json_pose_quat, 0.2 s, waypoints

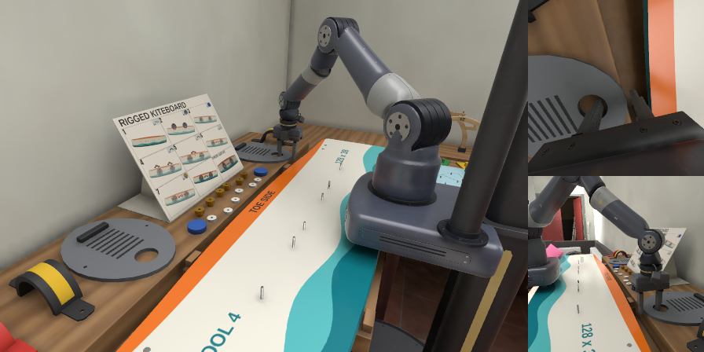R 496 -359 14, -1 0 -100, -100 0 1, 51. Base. Camera 95 802 477, 36 -84 -42, -91 -41 3
{"arm": {"position": [0.496, -0.359, 0.014], "rotation": [0.003, 0.709, -0.706, -0.002], "gripper": 0.051}, "base": [0.000, 0.000, 0.000]}

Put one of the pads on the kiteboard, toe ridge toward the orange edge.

{"arm": {"rotation": [-0.002, 0.709, -0.706, -0.002], "gripper": 0.011}, "base": [0.000, 0.000, -0.001]}
